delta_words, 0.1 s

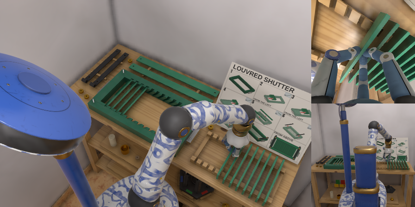R 296 1158 669, 0 100 0, 84 0 -55, 1, tips 0 -14 145, 4 4 145, -6 4 144. Base. Camera 1220, -2 78 63, 100 3 0

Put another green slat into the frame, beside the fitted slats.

R left 4 up 37 away 3 tipaway 0 open 36t500530480i468480465m533480467 B500500500
